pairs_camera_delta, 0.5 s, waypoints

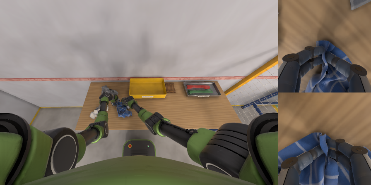R -134 157 1037, 3 55 84, 75 54 -39, 0, tips 0 -7 141, 12 9 143, -12 9 144. L -260 124 1057, -2 54 84, 81 -49 33, 0, tips 0 6 142, 12 -9 144, -12 -8 144. Base. Head 0 58. Camera 978, 0 -53 -85

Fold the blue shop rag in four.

R: position x=+12 y=-23 z=-36 rotation rx=+0.6 ry=-1.8 rz=-1.9 thumb thumb_x=+0 thumb_y=+20 thumb_z=-12 index index_x=+0 index_y=-17 index_z=-7 middle middle_x=+0 middle_y=-17 middle_z=-8 | L: position x=+3 y=-19 z=-39 rotation rx=+0.6 ry=+1.5 rz=+2.2 thumb thumb_x=+0 thumb_y=-21 thumb_z=-13 index index_x=+0 index_y=+18 index_z=-9 middle middle_x=+0 middle_y=+18 middle_z=-9 | base forward=+0 left=+0 turn_left=+0.0
